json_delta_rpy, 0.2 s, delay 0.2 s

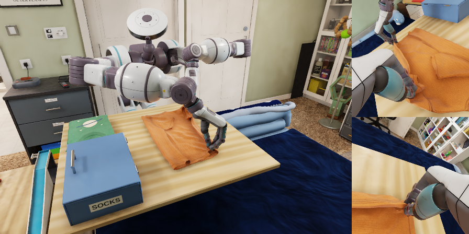R 923 -104 907, 4 -7 -100, 65 76 -3, 0, tips 23 50 154, 31 68 156, 6 60 154. L 596 7 955, -9 -7 -99, -93 38 5, 0, tips 19 -52 154, 29 -61 154, 6 -64 155. Base. Camera 1467 -595 1407, -76 46 -46, 53 85 -2

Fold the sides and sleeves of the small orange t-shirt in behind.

{"right": {"position": {"x": 0.3, "y": -3.6, "z": 0.8}}, "left": {"position": {"x": -2.8, "y": -18.1, "z": 2.0}, "rotation": {"roll": 1.1, "pitch": -0.3, "yaw": 3.8}}}
